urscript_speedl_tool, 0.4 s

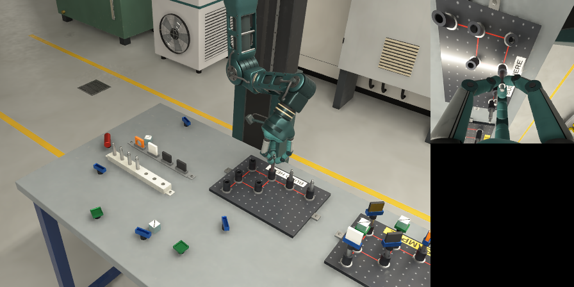R 200 823 1062, -1 100 2, 81 -1 58, 6, tips 0 -12 152, 10 6 152, -9 5 152. Base. Camera 1768, 1 59 81, 100 -2 0

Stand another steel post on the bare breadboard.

speedl(in_tool([0.001, 0.001, 0.026, 0.00, 0.00, 0.00]), a=5)
rq_move(249)
set_thumb([0.000, 0.000, 0.000])
set_index([0.000, 0.000, 0.000])
set_middle([0.000, 0.000, 0.000])
set_base([0.000, 0.000, 0.000])
